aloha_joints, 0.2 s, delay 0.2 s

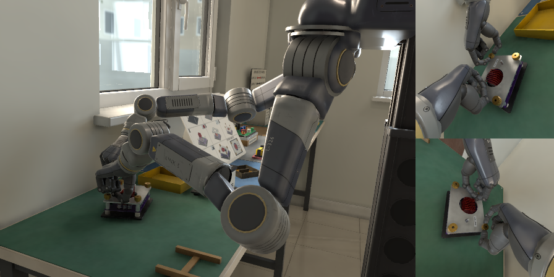R joints -10 66 -59 32 80 -60 -53, 583 126 44, 0 0 -100, 16 99 0, 7, tips 16 32 105, 21 63 107, 7 45 66, -10 41 59, -22 41 53. L joints 68 36 -81 98 36 -59 0, 522 213 38, 11 -3 -99, -94 33 -12, 0, tips 17 -41 104, 20 -51 106, 7 -45 63, -10 -43 56, -22 -42 51. Torso joints 537. Base. Camera 5 882 386, 38 -90 -21, -92 -40 5
[1.185, 0.632, -1.406, 1.714, 0.634, -1.021, 0.001, 0.00, 0.017, -0.041, 0.104, 0.020, -0.051, 0.106, 0.007, -0.045, 0.063, -0.010, -0.043, 0.056, -0.022, -0.042, 0.051, -0.172, 1.156, -1.023, 0.561, 1.401, -1.045, -0.920, 0.07, 0.016, 0.032, 0.105, 0.021, 0.063, 0.107, 0.007, 0.045, 0.066, -0.010, 0.041, 0.059, -0.022, 0.041, 0.053, 0.537, 0.000, 0.000, 0.000]

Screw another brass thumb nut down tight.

[1.184, 0.624, -1.418, 1.687, 0.627, -1.014, -0.008, 0.00, 0.018, -0.046, 0.104, 0.021, -0.045, 0.104, 0.007, -0.045, 0.063, -0.010, -0.043, 0.056, -0.022, -0.042, 0.051, -0.178, 1.160, -1.020, 0.548, 1.405, -1.045, -0.926, 0.00, 0.010, 0.039, 0.104, 0.026, 0.054, 0.106, 0.007, 0.045, 0.067, -0.010, 0.042, 0.061, -0.021, 0.040, 0.054, 0.536, 0.000, 0.000, 0.000]
